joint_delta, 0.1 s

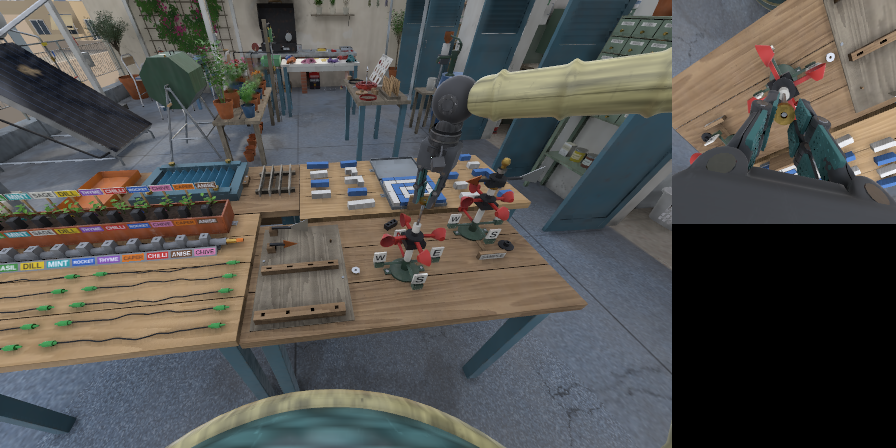R joints 139 46 47 113 -61 -75 88, 663 -233 306, -1 1 -100, 61 79 0, 23. Torso joints 607. Base. Camera 134 0 677, 75 0 -66, 1 -100 0

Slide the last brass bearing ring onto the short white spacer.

R493482495491503490501497 B500500500
